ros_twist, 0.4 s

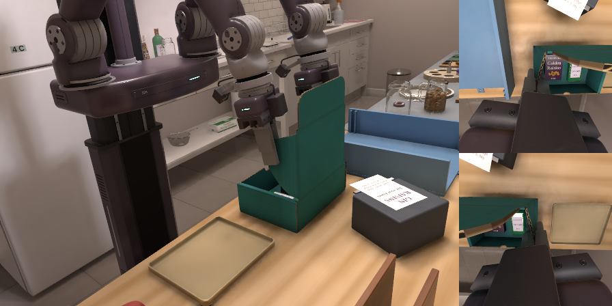R 529 -99 1003, 20 4 -98, 20 -98 0, 6. L 528 106 1007, 22 -4 -98, -20 -98 0, 6. Base. Camera 905 -606 1283, -64 67 -39, 75 66 -9

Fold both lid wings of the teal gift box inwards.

right_twist: {linear: {x: 0.005, y: 0.001, z: -0.005}, angular: {x: 0.09, y: -0.43, z: -0.02}}
right_gripper: {position: 0.021}
left_twist: {linear: {x: 0.007, y: -0.002, z: 0.001}, angular: {x: -0.08, y: -0.40, z: 0.02}}
left_gripper: {position: 0.021}
cmd_vel: {linear: {x: 0.000, y: 0.000}, angular: {z: 0.000}}
